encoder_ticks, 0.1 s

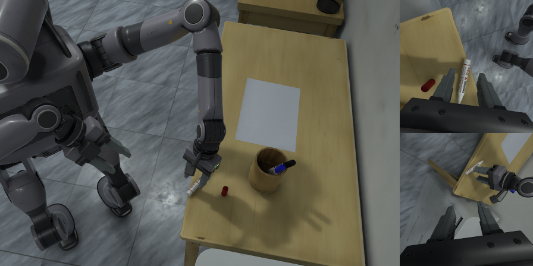R joints 116 8 -85 105 -91 66 -74, 367 116 273, 36 48 -80, -7 87 49, 44. L joints -43 134 19 105 -50 45 -52, 435 309 72, 6 -22 -97, -96 -28 0, 44. Torso joints 273. Camera 792 10 1014, -43 35 -83, 57 82 6
3371,2135,1076,3240,1013,2796,1209,44,1563,3575,2265,3246,1481,2563,1461,44,273

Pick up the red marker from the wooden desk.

3371,2135,1076,3240,1014,2796,1209,44,1563,3575,2265,3246,1482,2564,1461,36,273
